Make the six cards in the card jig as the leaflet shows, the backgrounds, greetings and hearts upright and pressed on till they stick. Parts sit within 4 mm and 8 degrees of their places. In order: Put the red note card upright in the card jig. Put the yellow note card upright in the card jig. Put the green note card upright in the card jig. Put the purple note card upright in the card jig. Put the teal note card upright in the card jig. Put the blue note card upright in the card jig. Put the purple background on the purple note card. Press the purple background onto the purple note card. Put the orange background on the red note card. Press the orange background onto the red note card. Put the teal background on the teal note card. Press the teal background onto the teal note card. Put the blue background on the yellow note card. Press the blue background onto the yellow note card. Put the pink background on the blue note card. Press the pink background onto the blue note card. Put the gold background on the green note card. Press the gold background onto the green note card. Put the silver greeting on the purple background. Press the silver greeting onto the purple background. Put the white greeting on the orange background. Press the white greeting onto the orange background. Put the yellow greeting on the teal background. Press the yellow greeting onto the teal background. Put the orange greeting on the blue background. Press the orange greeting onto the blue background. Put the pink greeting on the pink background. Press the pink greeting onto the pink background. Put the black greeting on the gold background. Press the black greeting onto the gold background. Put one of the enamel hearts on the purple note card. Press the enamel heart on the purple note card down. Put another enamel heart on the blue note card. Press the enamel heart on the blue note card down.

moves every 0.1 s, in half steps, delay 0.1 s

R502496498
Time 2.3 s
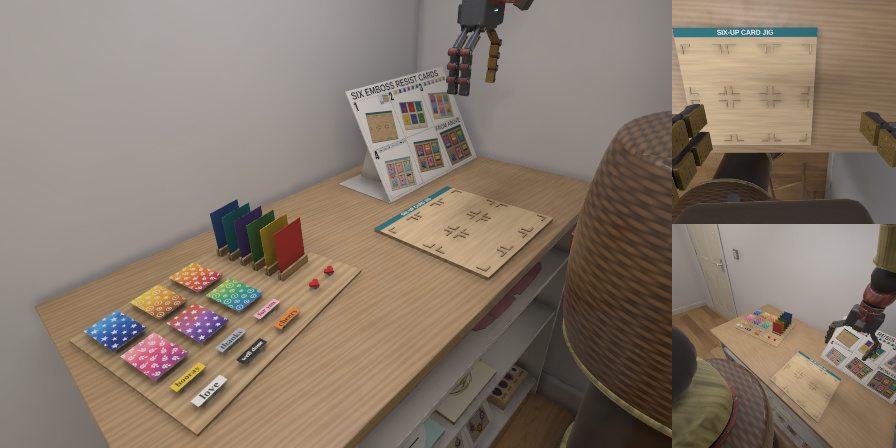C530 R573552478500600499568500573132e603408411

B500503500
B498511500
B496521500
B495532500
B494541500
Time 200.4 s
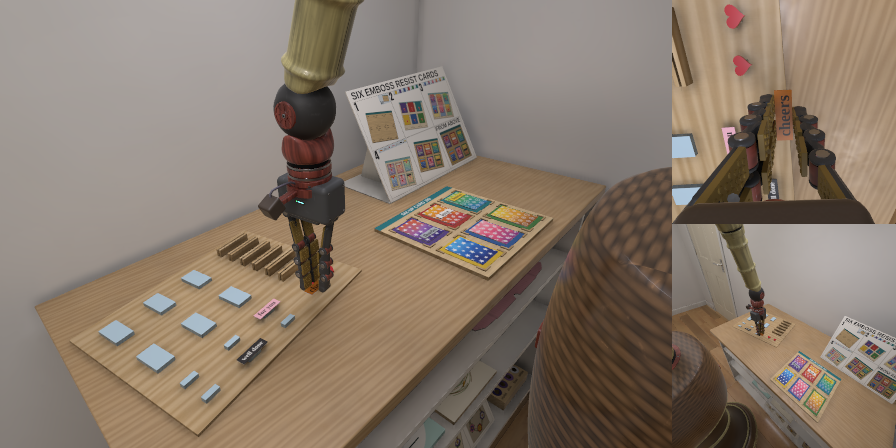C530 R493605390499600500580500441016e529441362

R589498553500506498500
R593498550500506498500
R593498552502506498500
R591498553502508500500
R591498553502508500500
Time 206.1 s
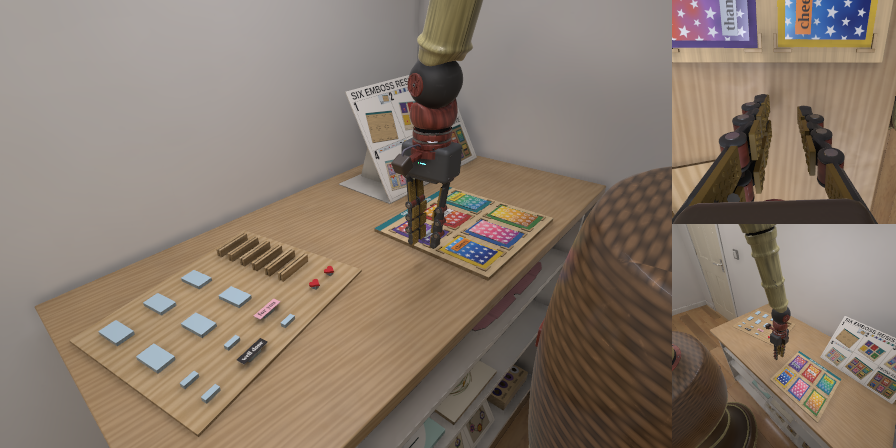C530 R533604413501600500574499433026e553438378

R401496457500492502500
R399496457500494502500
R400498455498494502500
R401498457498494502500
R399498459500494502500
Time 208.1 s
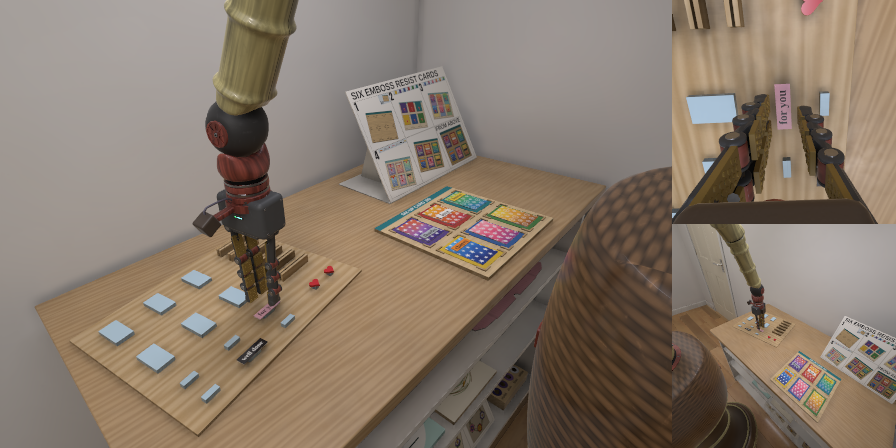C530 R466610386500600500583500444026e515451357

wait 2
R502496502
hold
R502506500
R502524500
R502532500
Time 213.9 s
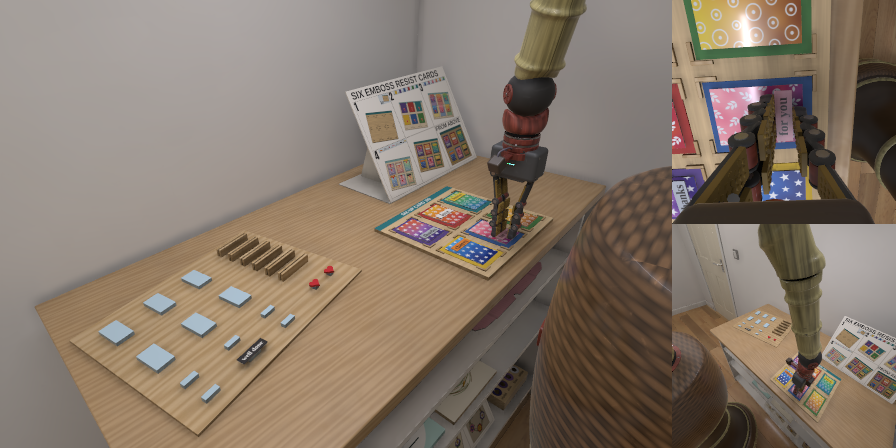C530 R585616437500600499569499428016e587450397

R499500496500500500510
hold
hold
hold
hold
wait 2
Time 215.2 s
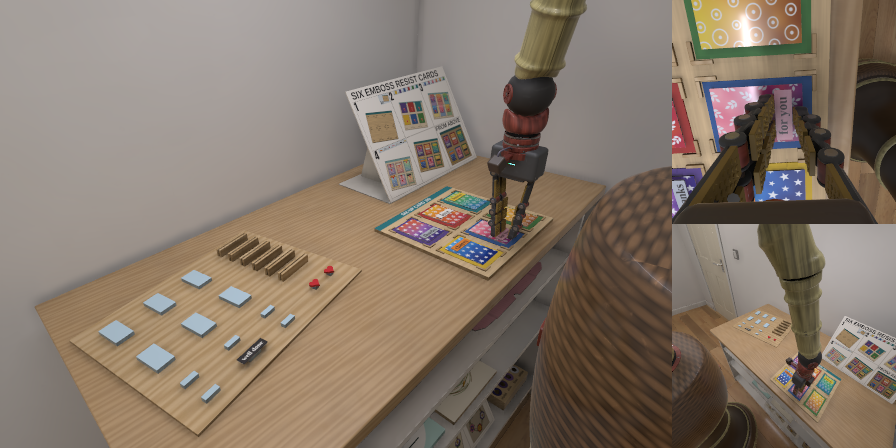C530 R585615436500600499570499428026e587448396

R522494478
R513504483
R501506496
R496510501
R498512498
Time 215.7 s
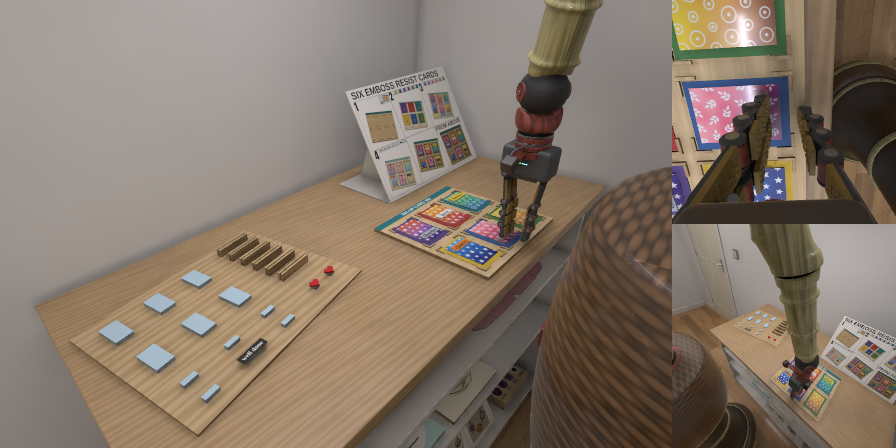C530 R588615434500600499570500428026e589448396

R501510494
hold
hold
hold
R501498494
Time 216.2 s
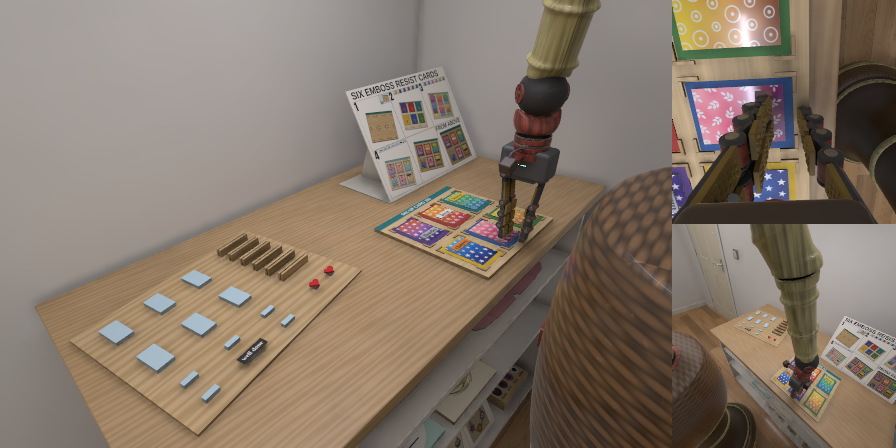C530 R588615434499600500570500428025e589448396

R499482492
R481456483
R457436473500498500500
R431448458500496500500
R413472445500496500500
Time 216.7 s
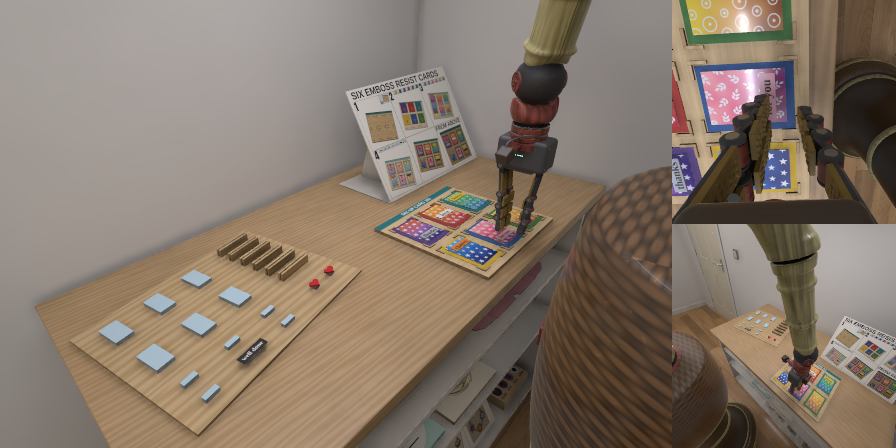C530 R582606430500600500570500429026e584439389

R404490442500496500500
R402498445498494500500
R404500444498494502500
R404498442498496502500
R404496442500496502500
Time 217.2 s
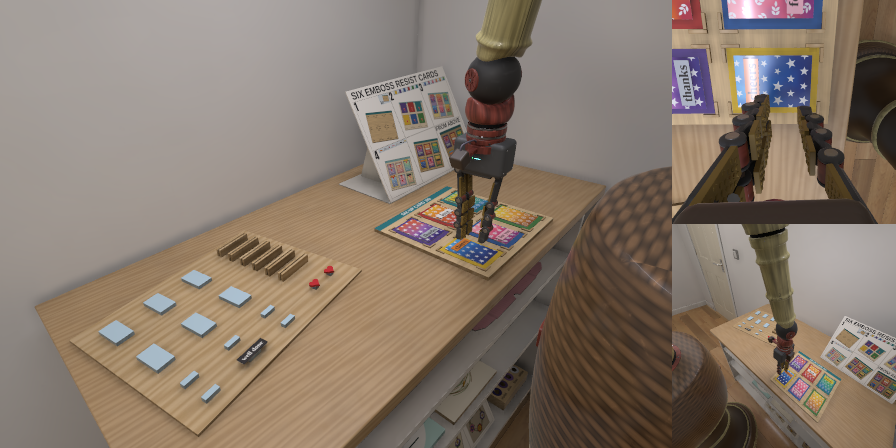C530 R557605416501600499573499432026e566436382

R404496440500494502500
R402498441500494502500
R402498443498496502500
R404498442498496502500
R404498442498494502500
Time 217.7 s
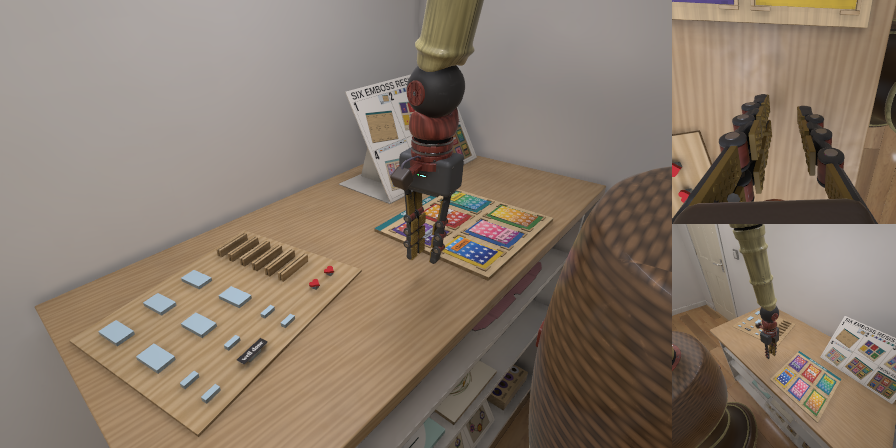C530 R531604401501600500576499435026e548436372

R402498443
R402498445498496502500
R402498445498494502500
R404498442498494502500
R404496444501496504500
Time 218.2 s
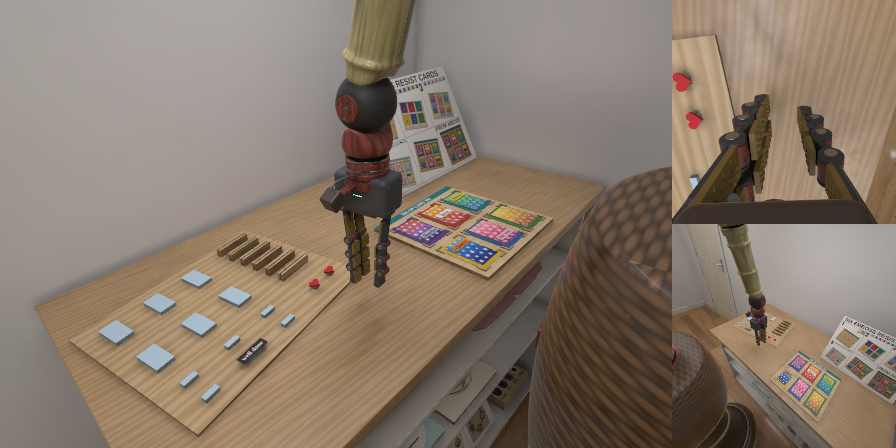C530 R505605386501600500580499440026e532437360

R404496444498496502500
R404496444498494502500
R404498444
R406502444498496502500
R407506448498496502500
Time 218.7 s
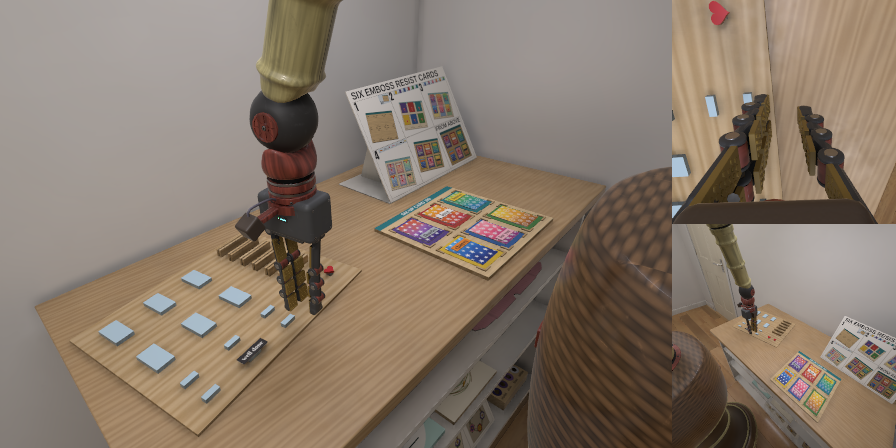C530 R479605371501600501582500443026e518441348

R423518455
R443528466
R470520483
R493506495
R502496502
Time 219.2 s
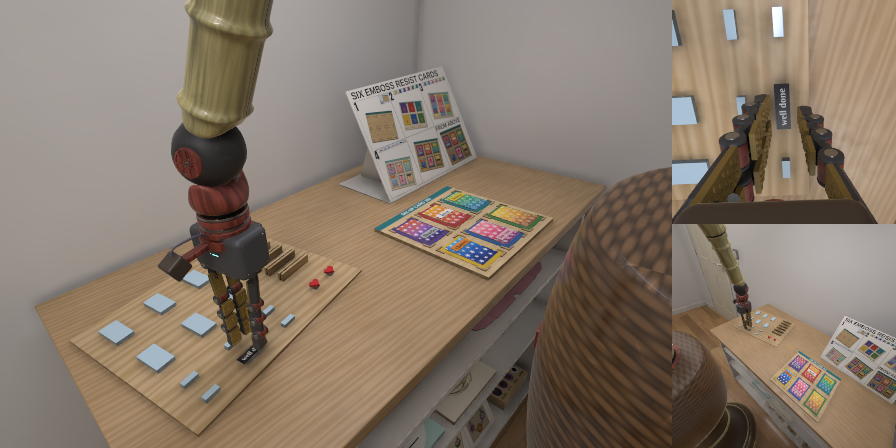C530 R463610362501600500583499444026e510448344

hold
hold
hold
R502516500
R502532502
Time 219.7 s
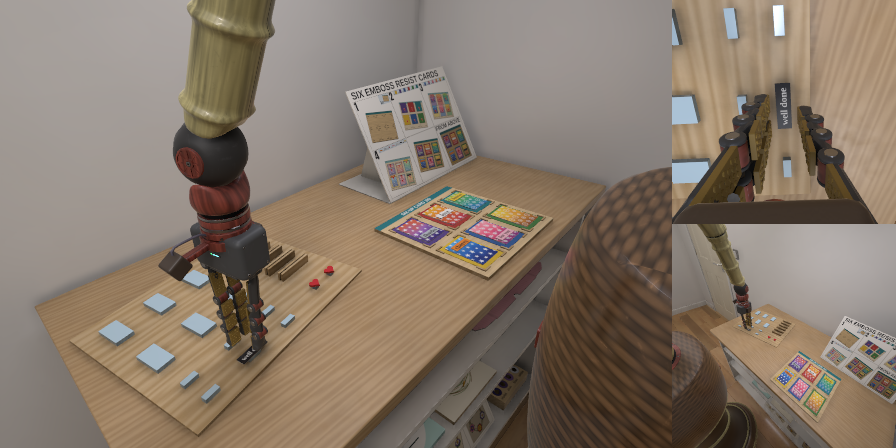C530 R463610362500600500583500444026e510449344

R504530501
R502516502
R504504499
R504498499
hold
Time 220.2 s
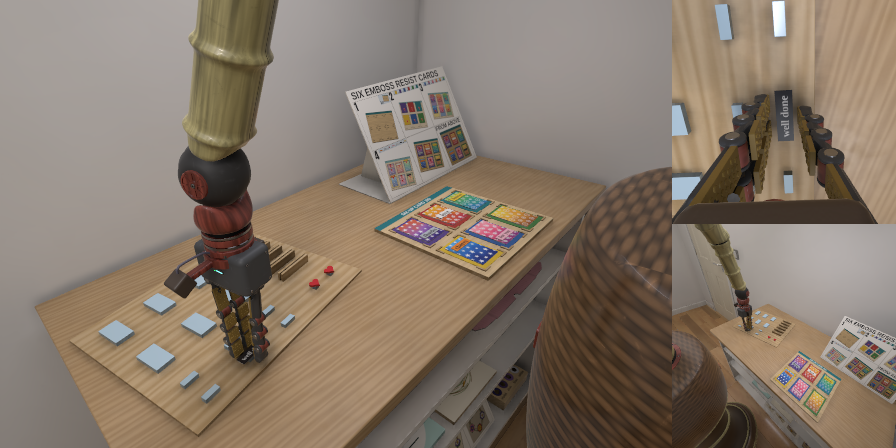C530 R464616362500600500583500444026e508453345

hold
R502496500500500500487
hold
hold
hold
hold
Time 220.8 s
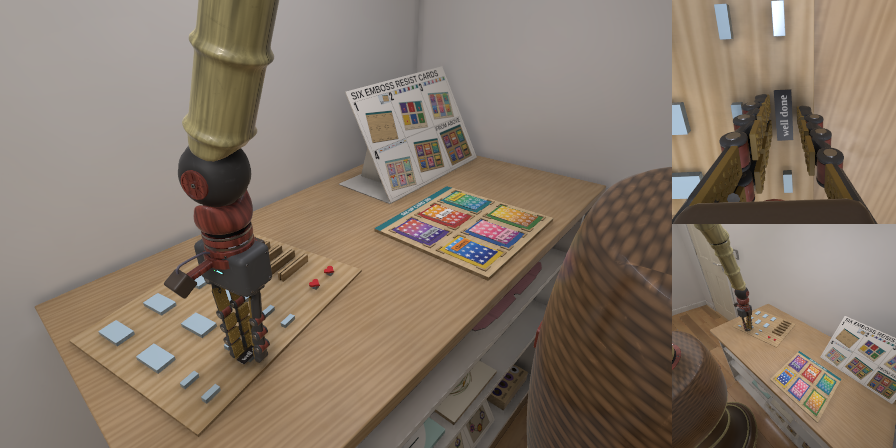C530 R464616362500600500583500444019e508453345

hold
R505492503
R516466511
R533438523500500502496
R560442540
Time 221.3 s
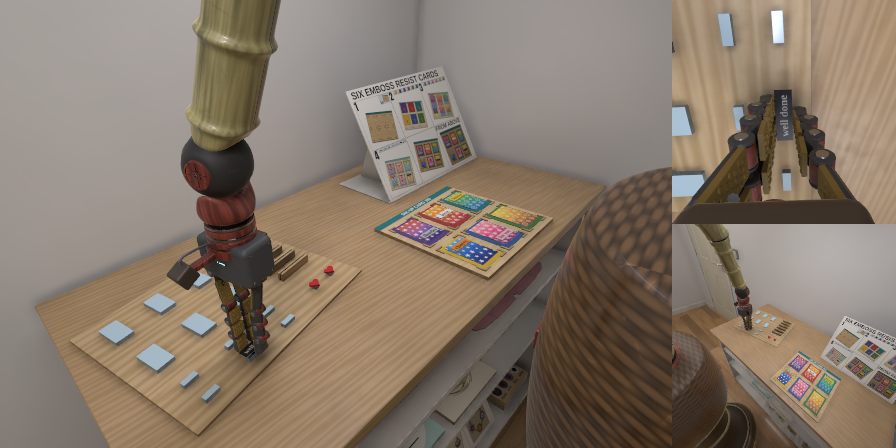C530 R466610364500600500583501444016e512447346

R583464554500502498500
R591486563500504498500
R589496567500506498500
R593500564
R591498565502504498500
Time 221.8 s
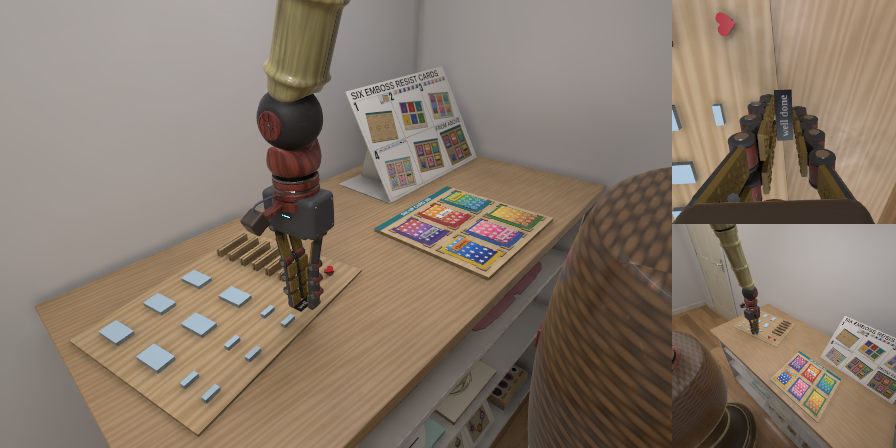C530 R489605380499600499581500441016e525440357

R595498564502504498500
R593498564502506500500
R593498564
R593498564502504498500
R593498566502504498500
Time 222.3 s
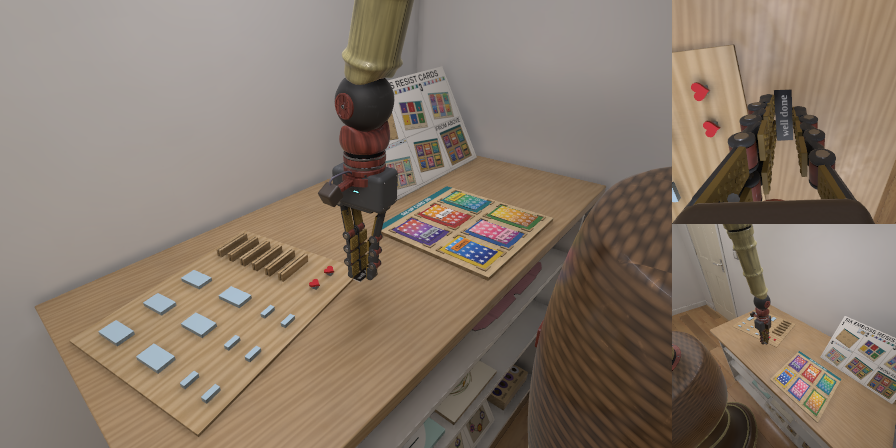C530 R513605397499600499579500438016e539438370

R593498566502504498500
R593498566500504498500
R593498564500506498500
R591498567
R591498567502504498500
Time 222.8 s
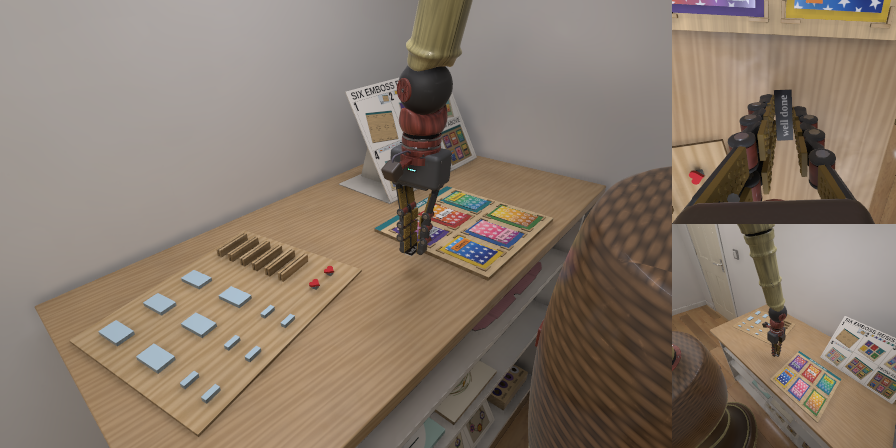C530 R537605415499600499576500435016e556439381

R593498564502504498500
R593498562502504498500
R591498565502504498500
R591498565502506498500
R591496563
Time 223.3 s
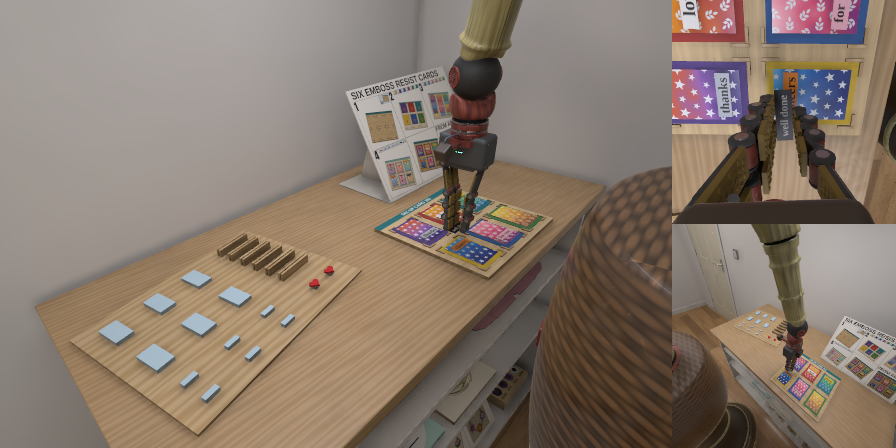C530 R562606432499600499573500432016e572441390

R591496563502504498500
R593496562502504498500
R591498563502504498500
R591502563502504498500
R588508559500504498500
